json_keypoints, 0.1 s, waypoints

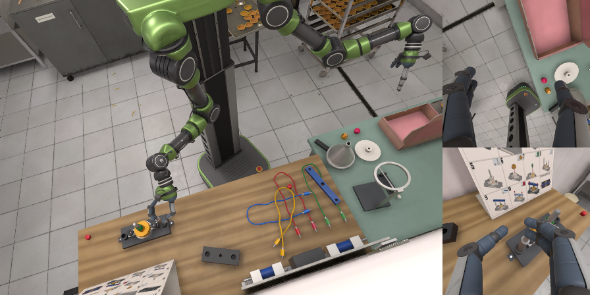R 316 -567 1007, 41 -73 -55, -80 -58 17, 27, tips 0 -22 145, 12 22 146, -12 21 147. L 457 703 1068, 4 3 -100, 69 -73 0, 126, tips 0 75 145, 12 -74 147, -12 -74 147. Base. Camera 747 -428 2047, -45 22 -87, 58 81 -10
{"right": {"points": [266.1, -479.9, 1072.9, 334.3, -553.7, 1003.2, 297.0, -580.7, 1011.0], "thumb": [0.0, -22.4, 145.3], "index": [11.5, 21.6, 146.4], "middle": [-11.5, 21.1, 147.0]}, "left": {"points": [452.5, 699.1, 1187.9, 507.1, 650.0, 1068.2, 406.7, 756.1, 1068.0], "thumb": [0.0, 75.2, 145.4], "index": [11.5, -74.1, 146.5], "middle": [-11.5, -74.1, 146.5]}, "base": [0.0, 0.0, 0.000]}

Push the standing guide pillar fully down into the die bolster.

{"right": {"points": [265.8, -480.7, 1062.9, 334.7, -552.1, 991.5, 297.8, -579.2, 998.0], "thumb": [0.0, -22.0, 145.2], "index": [11.5, 20.9, 146.3], "middle": [-11.5, 16.8, 147.5]}, "left": {"points": [453.3, 697.1, 1188.9, 507.9, 648.3, 1069.1, 407.5, 754.4, 1069.1]}, "base": [0.0, 0.0, 0.001]}
